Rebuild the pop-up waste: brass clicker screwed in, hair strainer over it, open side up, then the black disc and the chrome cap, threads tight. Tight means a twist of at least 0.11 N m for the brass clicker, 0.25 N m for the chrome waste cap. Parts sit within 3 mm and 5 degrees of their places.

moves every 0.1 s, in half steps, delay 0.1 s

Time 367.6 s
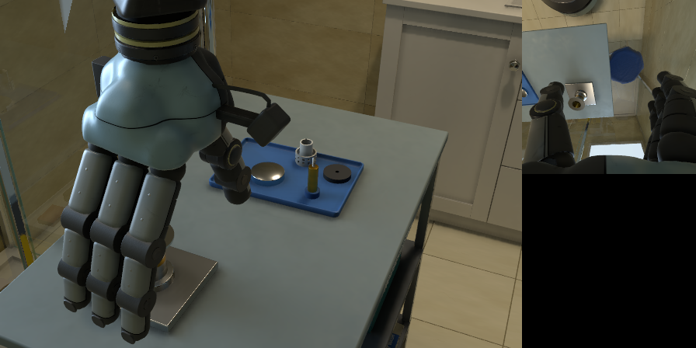C534 R484589359500600500447500415152t500408676i530590678m500590678r470590678e576459391

hold
Ri500503499r500503499
Ri500513494r500513494
Ri500520490r500520490
Ri500527483r500527483
Ri500521485r500521485
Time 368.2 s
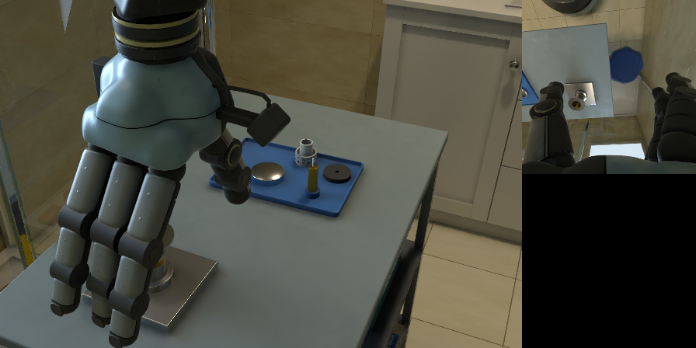C534 R484589359500600500447500415152t500407676i530610668m500590678r470610668e576459391

Ri500514489r500514489
Ri500507494r500507494
hold
hold
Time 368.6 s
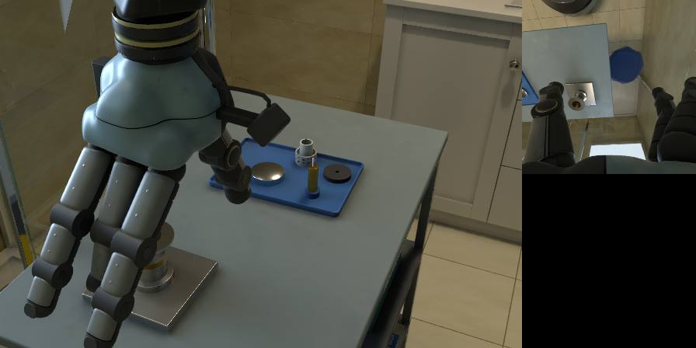C534 R484589359500600500447500415152t500407676i530624657m500590678r470624657e576459391

R505504511t500504500m500497500
R512512530500498500500t500507500m500493500
R521518554500492500500t500510500m500490500
R529522573500484500500t500510499m500490499
R533522582500478500500t500509499m500490499
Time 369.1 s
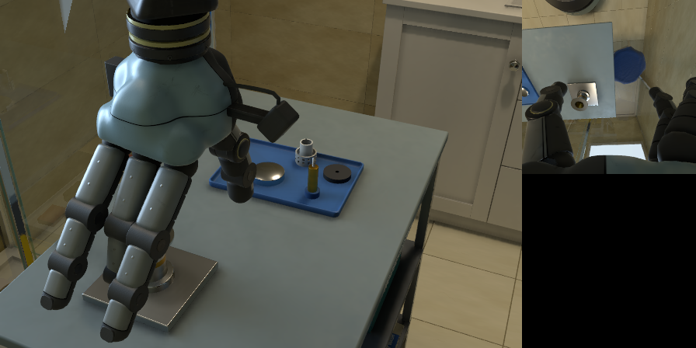C534 R487592367500600500451500413141t500416676i530625657m500581679r470625657e579458396

R534520583500474500500t500508500m500490500
R531518582500472500500t500507500m500490500
R531518582500470500500t500506500m500489500
R532518580500470500500t500507500m500489500
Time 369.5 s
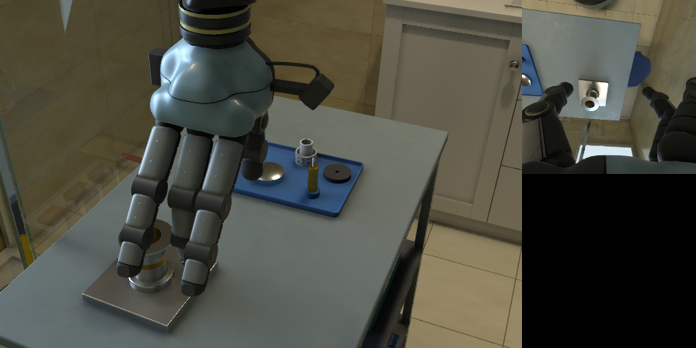C534 R494597384500600500469500405119t500426676i530625657m500568678r470625657e584457405

R531518576500468500500t500507500m500489500
R529516573500468500500t500508499m500489500
R528516571502470499500t500508499m500489500
R528516571502470499500t500509500m500489498
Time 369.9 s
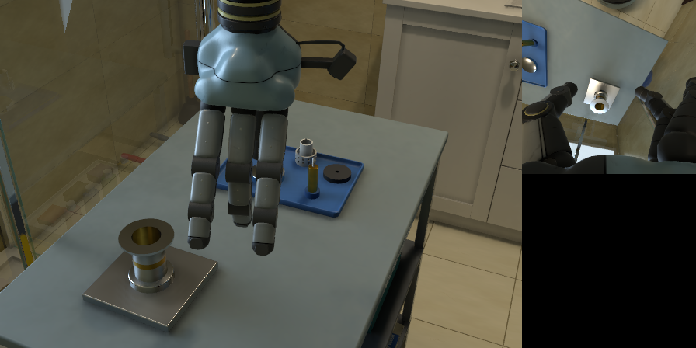C534 R500600401499600500493500400097t500434676i530625657m500554678r470625657e589457414

R527516569500468500500t500509500m500489492
R527516569500470500500t500510500m500489487
R527518569500470500500t500509500m500489485
R527520569500468500500t500509499m500496492
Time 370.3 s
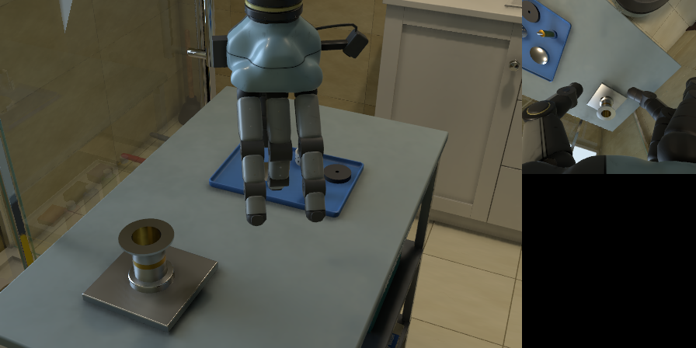C534 R507605418500600500519500402068t500445676i530625657m500537665r470625657e593459424

R528520571500468500500t500510494m500497495
R529520573502470499500t500511489
R530522574502470499500t500511485
R529528577500470500500t500509490
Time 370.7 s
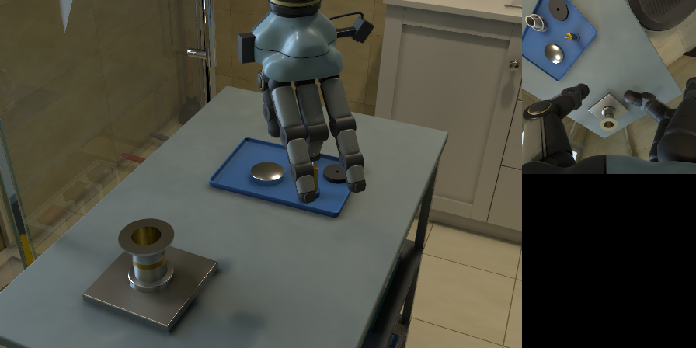C534 R512608431500600500539500408053t500457668i530625657m500534660r470625657e598462434

R531530581500470500500t500506500i500497503m500492498r500497503
R531534581500474500500t500496503i500501500m500499500r500501500
R532538578500476500500t500499498m500501501
R527538567500482500500t500502496i500500499m500501500r500500499
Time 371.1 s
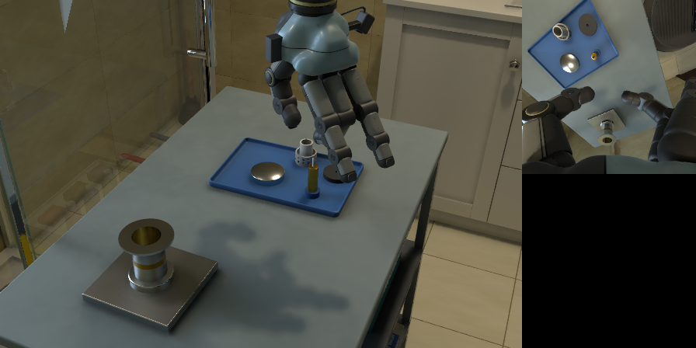C534 R518615448500600499558499418045t500462663i530625657m500530659r470625657e602467446

R521534550502488499500t500502495m500502500
R512528530503494501500i500502498r500502498
R506520517i500503497r500503497
R505512511i500503497r500503497
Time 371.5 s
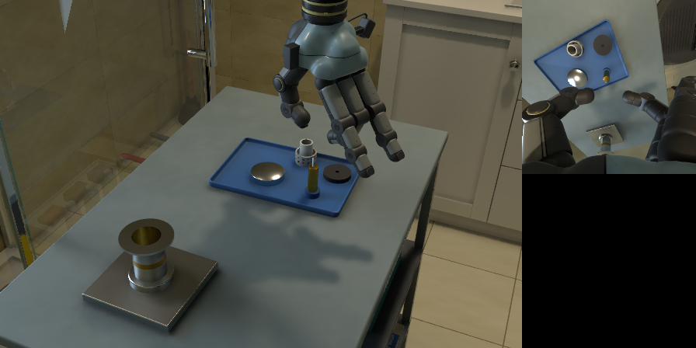C534 R522623458500600500565500424045t500464658i530621660m500533660r470621660e603471451

Ri500505496r500505496
Ri500503497r500503497
R501500497
Rt500499500i500504497r500504497
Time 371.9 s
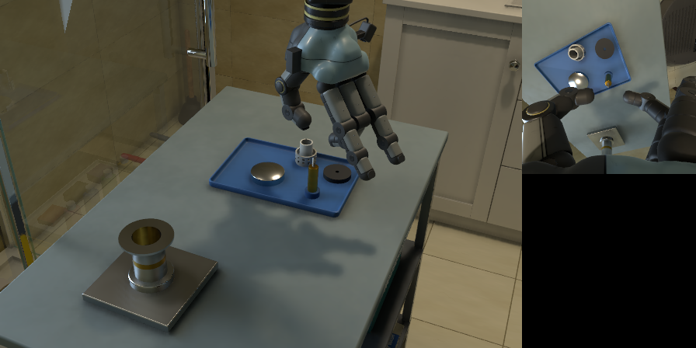C534 R523623459500600500564500423045t500464658i530621661m500533660r470621661e603471451

R498506501t500502500m500497500
R496514500t500506500m500495500
R494524501t500509500
R496530502t500506500m500495500
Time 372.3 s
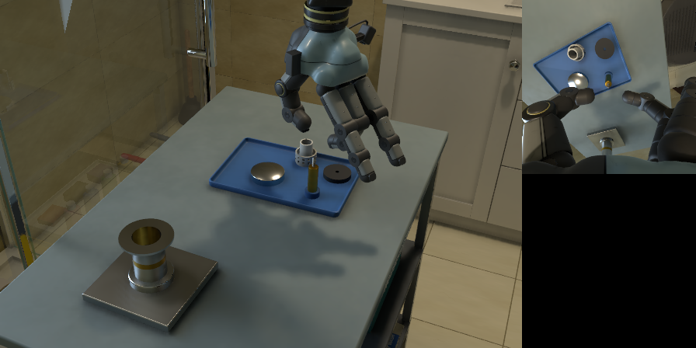C534 R522626459500600500564500423039t500467658i530624657m500530660r470624657e601473452

R500534500t500504500m500495500
R500534500t500503500
R500530500
R500524500t500499500m500498500
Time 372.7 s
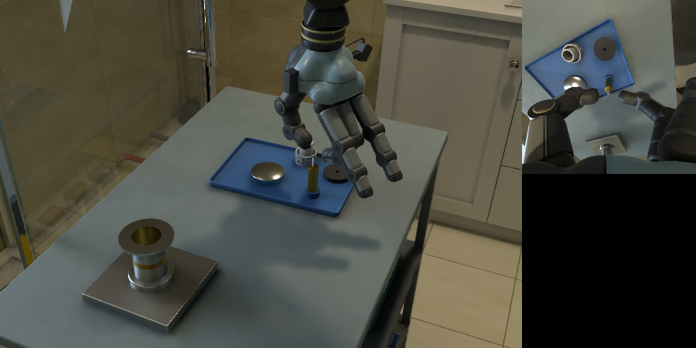C534 R522633459500600500564500423029t500473658i530625657m500525660r470625657e598477454

R500518500t500501498i500496504m500494498r500496504
R500512500t500501500i500501500m500500501r500501500
R500506500t500502499i500499501m500497499r500499501
Rt500501501i500501499m500502501r500501499
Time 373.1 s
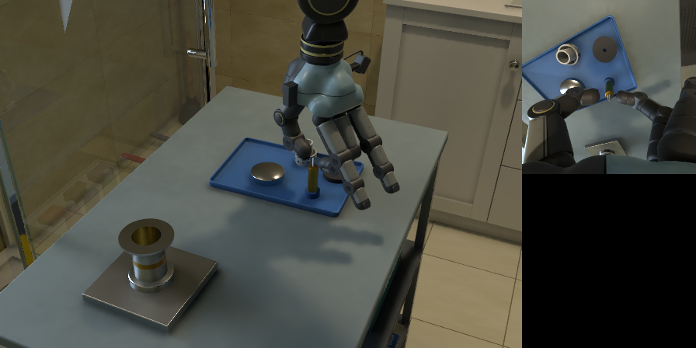C534 R522637459500600500564500423025t500474657i530624658m500522659r470624658e596479455

Rt500500501i500501499m500500501r500501499
Rt500503501m500497501
Rt500505500m500495500
Rt500506500m500495500
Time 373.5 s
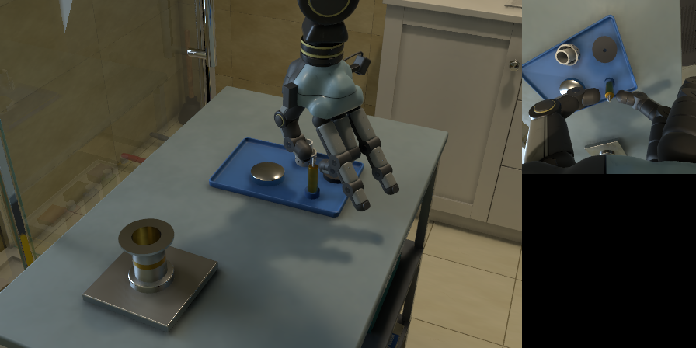C534 R522637459500600500564500423020t500476658i530623659m500519660r470623659e596479455

Rm500495500
Rt500504500m500495500
Rt500504500m500495500
Rt500504499m500495500
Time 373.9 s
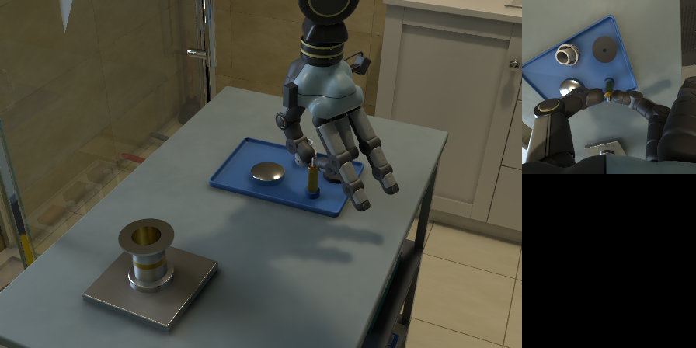C534 R522636459500600500564500423008t500482658i530623659m500513660r470623659e596479455

Rt500504499m500495500
Rt500500499m500499499
Rt500502498i500500499m500495497r500500499
R500500500i500498502r500498502
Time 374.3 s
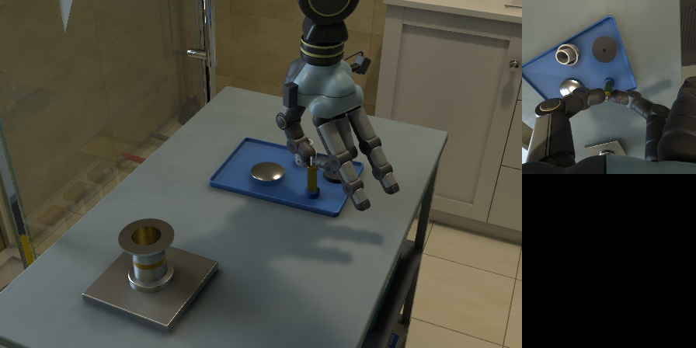C534 R522636459500600500564500423007t500482658i530621660m500512660r470621660e596479455

R500494500t500504498i500497502m500495497r500497502
R500488500i500499501m500495498r500499501
R500484500t500503499i500499501m500497499r500499501
R500478500t500503499i500499500m500497499r500499500
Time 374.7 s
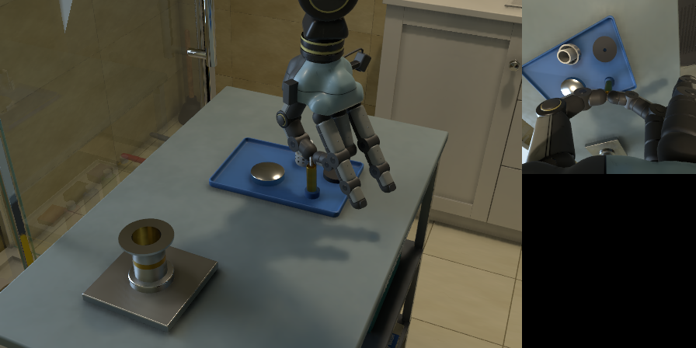C534 R522634459500600500564500423000t500485657i530617664m500507658r470617664e597477454

R500472500t500500501i500508493m500501502r500508493
R500472500t500503501i500508493m500500502r500508493
R500474500t500504501
R500482500t500505501m500499501
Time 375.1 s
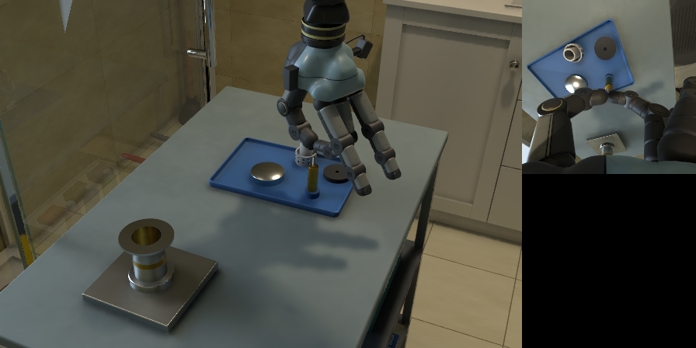C534 R522628459500600500564500423000t500487658i530624658m500508660r470624657e600474452

Rt500501499m500499499
Rt500503498i500496503m500493497r500496503
R500500500t500502498i500493506m500496498r500493506
Rt500501499m500497499
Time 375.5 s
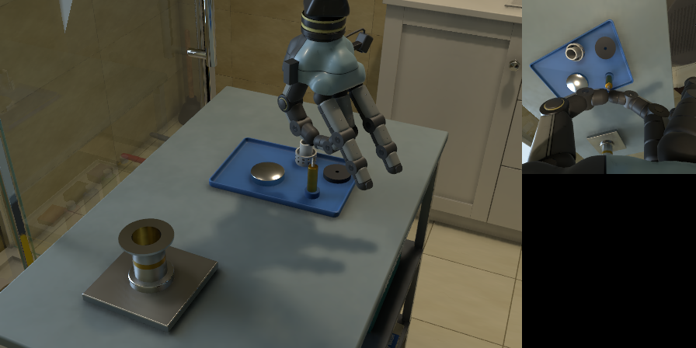C534 R522627459500600500564500423000t500488658i530620661m500507660r470620661e600474452

Rt500496500i500499501m500504500r500499501
Rt500490500i500504496m500512500r500504496
Rt500487501i500506495m500516500r500506495
Rt500490500
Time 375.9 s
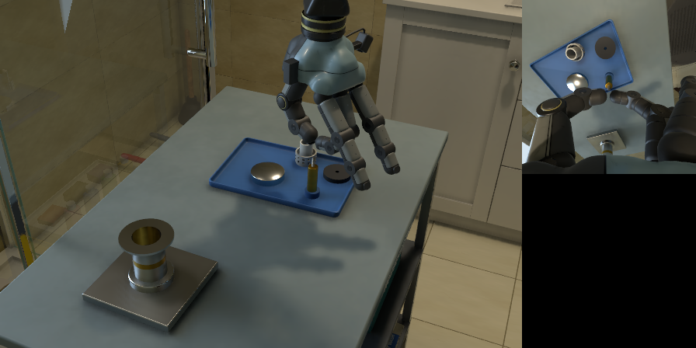C534 R522627459500600500564500423014t500480658i530622659m500517660r470622659e601474452

hold
hold
hold
hold
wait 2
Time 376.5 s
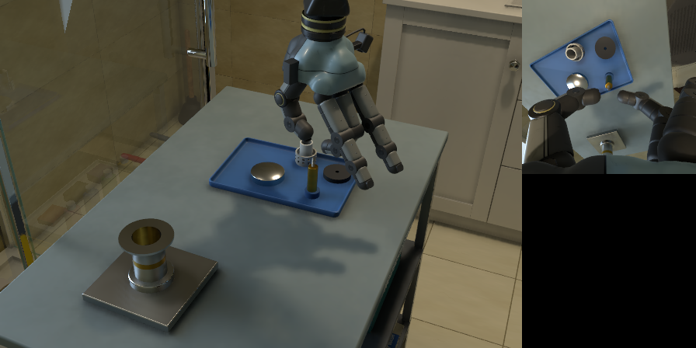C534 R522627459500600500564500423026t500474658i530625657m500524660r470625657e601474452

hold
R498510501
R497520499
R497530499
R499532498500498500500
R500528500
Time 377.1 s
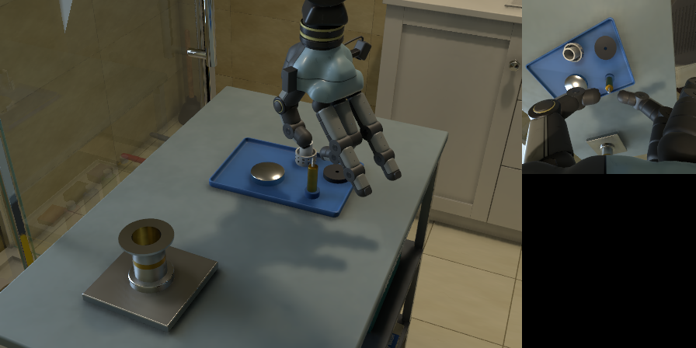C534 R521632459500600500564500424026t500474658i530625657m500524660r470625657e597477454

R501524502
R500516500
R499510498
hold
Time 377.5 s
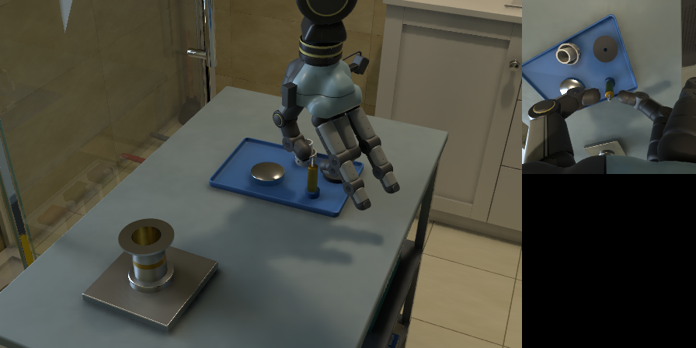C534 R521637459500600500565500424026t500474658i530625657m500524660r470625657e595479455

hold
Rt500503500m500498500
Rt500506500m500495500
hold
Rt500504500m500495500
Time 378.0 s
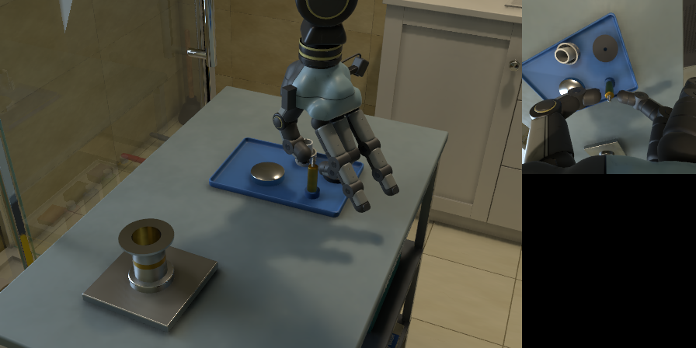C534 R521637459500600500565500424018t500479658i530625657m500520660r470625657e595479455

Rt500503500m500495500
Rt500503500m500495500
Rt500503500m500495500
Rt500504500m500495500
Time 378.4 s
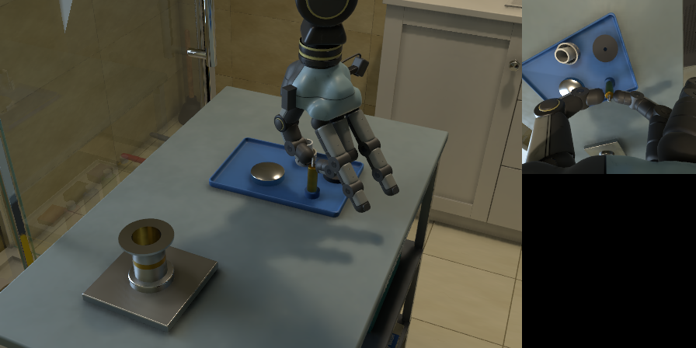C534 R521637459500600500565500424010t500482658i530625657m500514660r470625657e595479455

Rt500504500m500495500
Rt500501499m500497499
Rt500503497i500497502m500493496r500497502
Rt500505495i500493506m500489493r500493506
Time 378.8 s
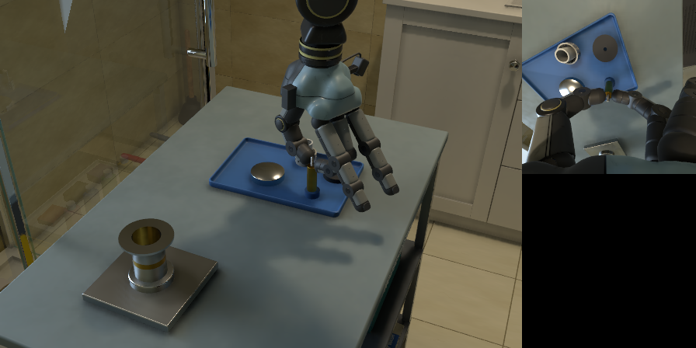C534 R521637459500600500565500424008t500482659i530623658m500514661r470623658e595479455

Rt500507495i500493506m500488493r500493506
R500496500t500508495i500492506m500488493r500492506
R500492500t500508496i500492506r500492506
R500486500i500492506r500492506
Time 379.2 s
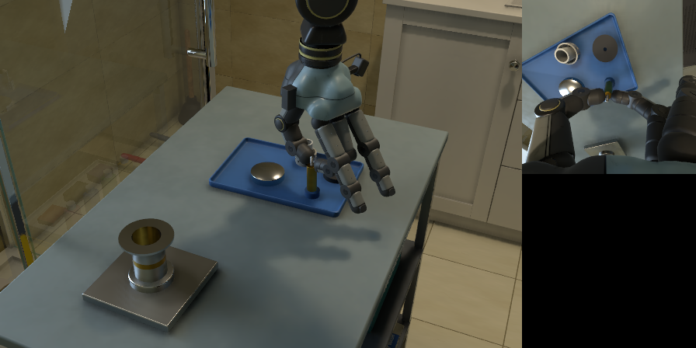C534 R521636459500600500565500424008t500482658i530614666m500513660r470614666e596479455

R500482500i500492505r500492505
R500474500i500493505r500493505
R501470502
R501472502i500496502r500496502
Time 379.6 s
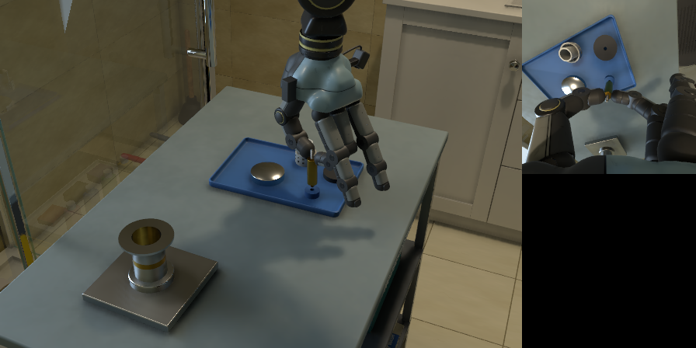C534 R521632459500600500565500424008t500482658i530607671m500513660r470607671e598476453

R500476500i500501499r500501499
R499486498
Ri500498501r500498501
hold
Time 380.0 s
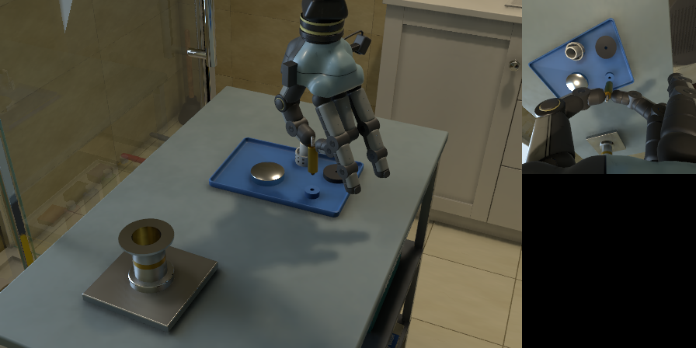C534 R521628459500600500565500424008t500482658i530606671m500513660r470606671e600474452

R501500502
Ri500497501r500497501
hold
R493488494i500497501r500497501
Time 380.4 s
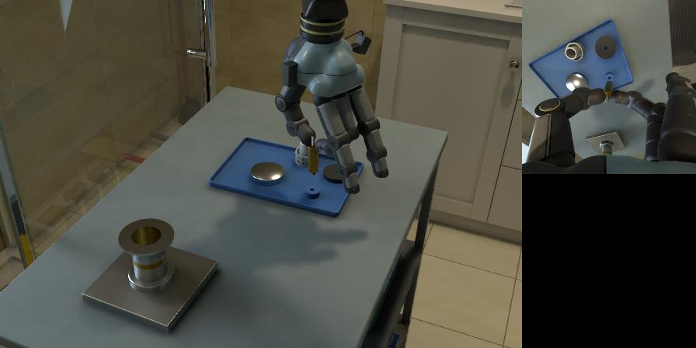C534 R521628459500600500565500424008t500482658i530600674m500513660r470600674e600474453

R484470483500496500500i500496502r500496502
R465454468500488500500i500495502r500495502
R446448450500478500500
R432450439500470500500
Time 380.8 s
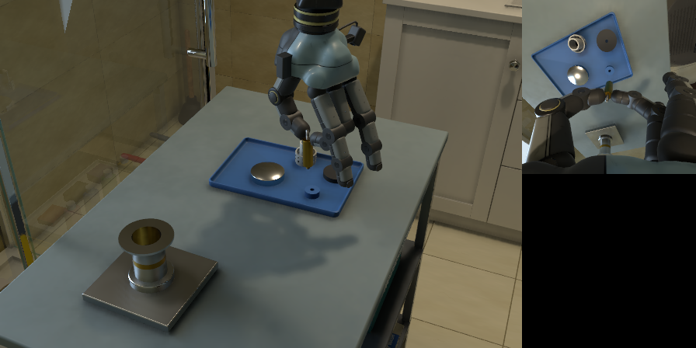C534 R516621454500600500569500428008t500482658i530596676m500513660r470596676e599472449

R428460434500464500500
R430470435501462502500
R435478440499464503500
R437484439499464503500
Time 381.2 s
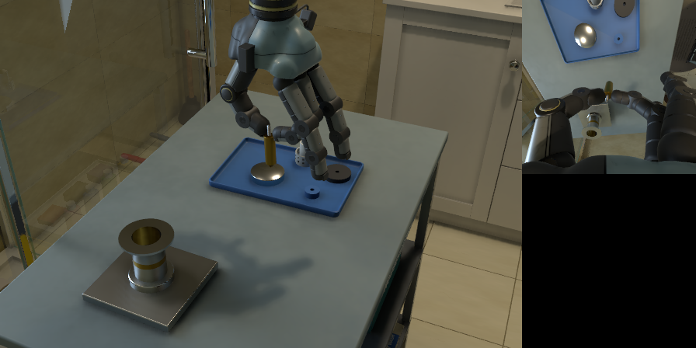C534 R501613440499600500586501449008t500482658i530595676m500513660r470595676e592474446

R435488440501464502500
R432490439501464502500
R430494435500464500500
R428498434501464502500
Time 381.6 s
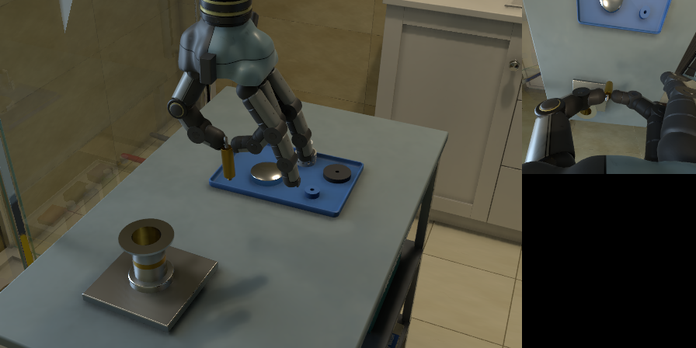C534 R485610425499600500597501477008t500482658i530595676m500513660r470595676e582480444

R423504430499466503500
R430506433499470503500
R443512449501480502500
R462514465501490502500
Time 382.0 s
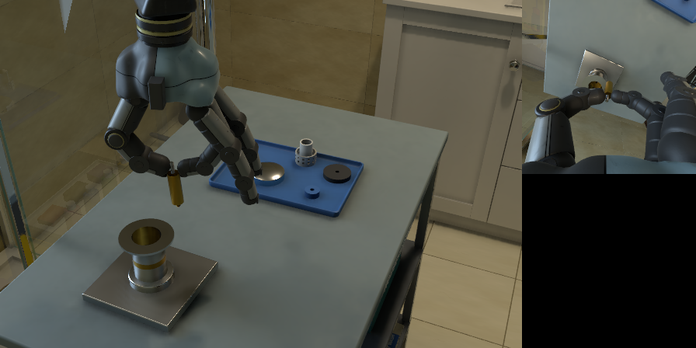C534 R470612412498600500600502498008t500482658i530595676m500513660r470595676e569488441

R476514476501496502500
R488508488
R496504495
hold
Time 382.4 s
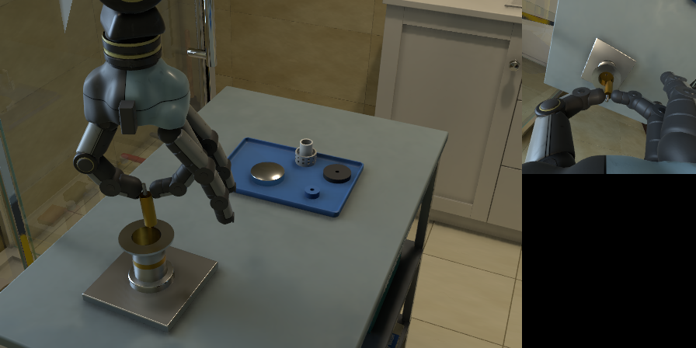C534 R467614408498600500600502500008t500482658i530595676m500513660r470595676e566490439

hold
hold
R495498504498500501500
R490500507
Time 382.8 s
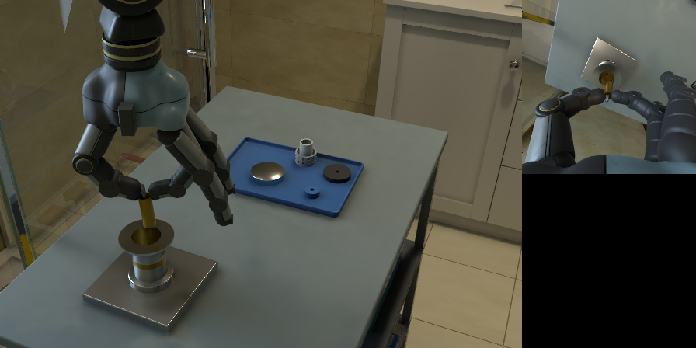C534 R466614409498600500600502500008t500482658i530595676m500513660r470595676e566490439

R492504506
R496510502
R500518500501500502500
R500528500
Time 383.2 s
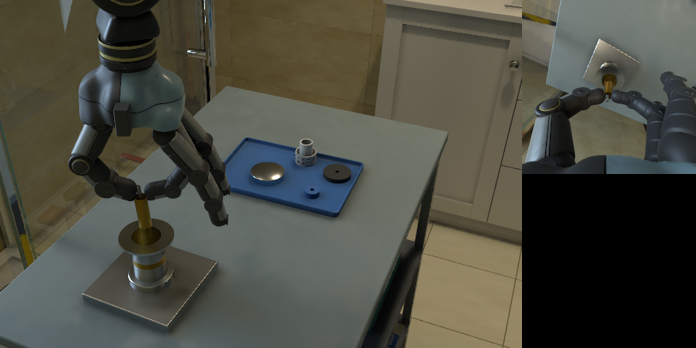C534 R465616409497600499600503500008t500482658i530595676m500513660r470595676e564492440

R500532500
R500530500
R501524502
R501518502
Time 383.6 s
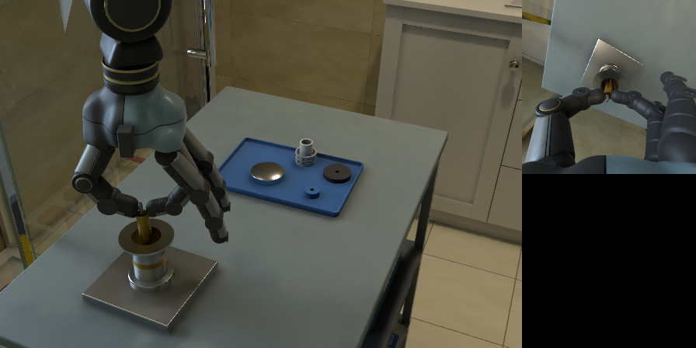C534 R465623409497600499600503500008t500482658i530595676m500513660r470595676e562495440

R500512500
R500508500
R502506499
R502504499
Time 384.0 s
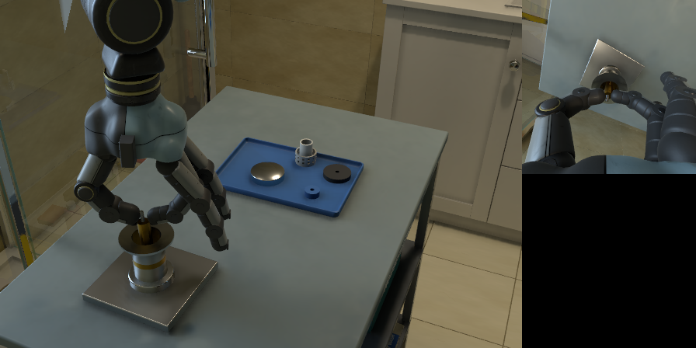C534 R465625409497600500600503500008t500482658i530595676m500513660r470595676e562496440

R500502500
hold
hold
hold
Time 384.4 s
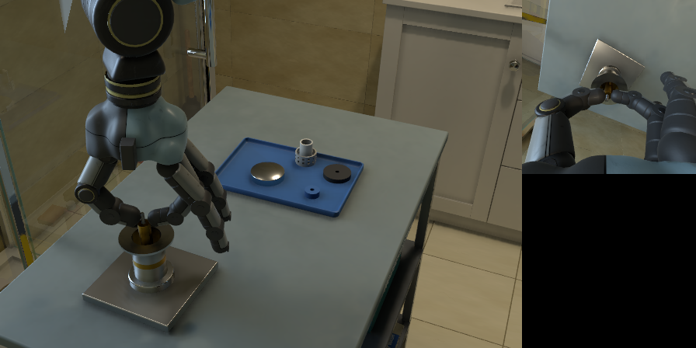C534 R465626409497600500600503500008t500482659i530595676m500513660r470595676e562496440

R500498500500530500500t500512493i500503499m500481489r500503499
R499500498500562500500t500518489m500474482e494484477
R499500498500580500500t500518488i500501500m500473481r500501500
R502500499500588500500t500519487i500498501m500473481r500498501
